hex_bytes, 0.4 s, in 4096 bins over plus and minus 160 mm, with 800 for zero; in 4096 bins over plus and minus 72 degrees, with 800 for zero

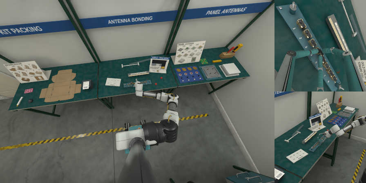R -15 1106 636, -11 78 62, 78 -31 54, 14, tips 0 -13 199, 12 6 199, -12 7 199. Base. Camera 1161, 0 91 41, 100 0 0

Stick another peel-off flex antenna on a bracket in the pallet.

7B47DC84E8058017FBEB2800800800800800800800800800800800800
